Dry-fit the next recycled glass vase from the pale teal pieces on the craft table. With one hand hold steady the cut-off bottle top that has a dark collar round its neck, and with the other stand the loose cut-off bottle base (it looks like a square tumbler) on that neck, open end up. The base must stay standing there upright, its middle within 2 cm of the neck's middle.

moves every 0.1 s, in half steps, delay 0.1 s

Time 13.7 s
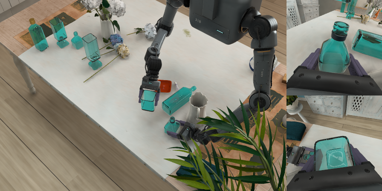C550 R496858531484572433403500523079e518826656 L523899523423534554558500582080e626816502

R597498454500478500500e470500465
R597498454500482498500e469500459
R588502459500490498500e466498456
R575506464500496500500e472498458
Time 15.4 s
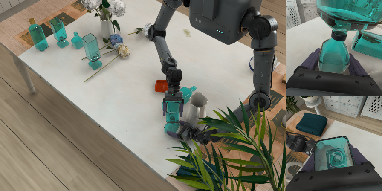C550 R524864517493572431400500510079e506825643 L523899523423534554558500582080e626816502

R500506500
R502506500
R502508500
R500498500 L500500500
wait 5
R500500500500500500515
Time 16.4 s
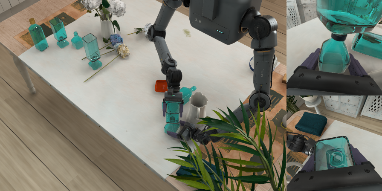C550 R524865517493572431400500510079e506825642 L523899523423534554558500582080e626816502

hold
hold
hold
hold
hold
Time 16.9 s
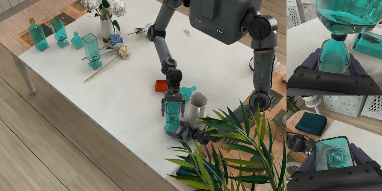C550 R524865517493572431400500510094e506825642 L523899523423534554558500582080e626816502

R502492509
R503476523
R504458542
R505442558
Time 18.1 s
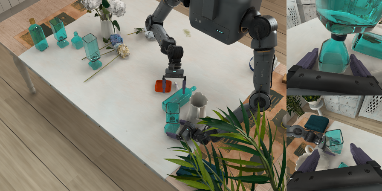C550 R526842538493572431400500510094e503820661 L523898523423534554558500582094e627816501

L529478477e531476469
L540468465e542466464
L540462455
L533462446
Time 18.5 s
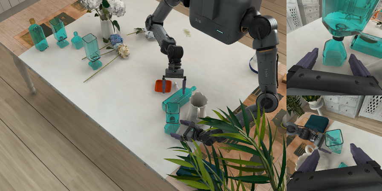C550 R526842538493572431400500510094e503820661 L530893517423534554558500582094e633811496

L526464440
L521468439
L517474446
L512480460
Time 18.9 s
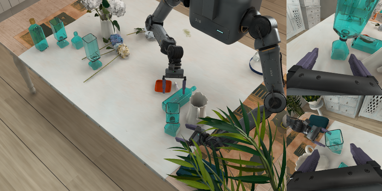C550 R526842538493572431400500510094e503820661 L535886504423534554558500582094e639804490

L509488477
R500500502
hold
hold
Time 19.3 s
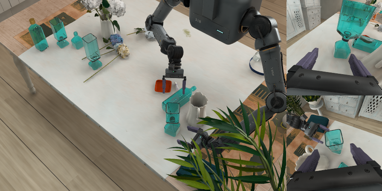C550 R526842538493572431400500510094e503820661 L537883500423534554558500582094e640802488

hold
hold
hold
hold
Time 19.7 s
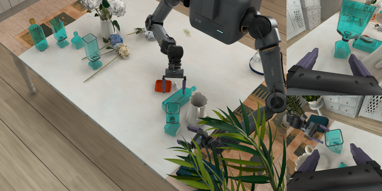C550 R526842538493572431400500510094e503820661 L537883500423534554558500582094e640802488

hold
hold
hold
hold
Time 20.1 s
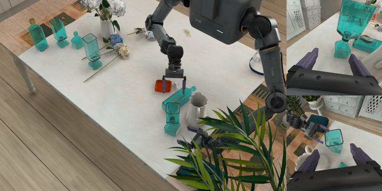C550 R526842538493572431400500510094e503820661 L537883500423534554558500582094e640802488

done
